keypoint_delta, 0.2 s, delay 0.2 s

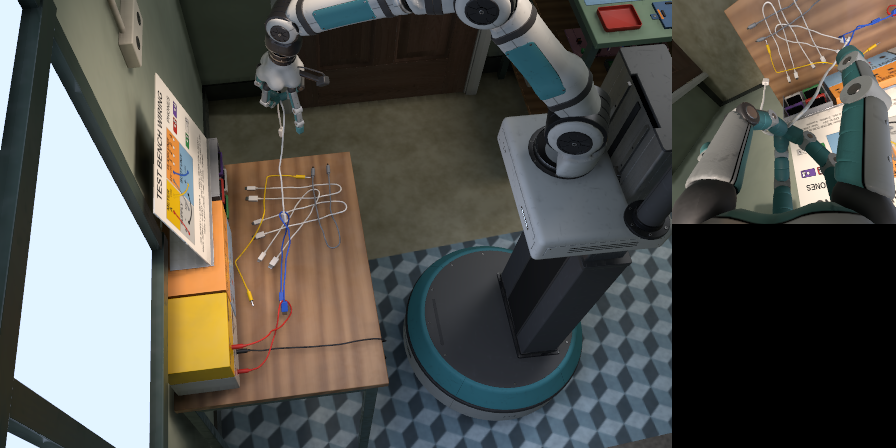R -142 1188 1014, -15 99 3, -94 -13 -30, 0, tips 0 -7 134, 89 -29 145, 5 4 134, -6 3 134, -100 -32 140. Base. Camera 2360, 0 87 50, 100 0 0

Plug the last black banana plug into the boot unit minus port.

R506478496500500502492498499t500514487i500500500m491489488r511490489l499500500 B500500500
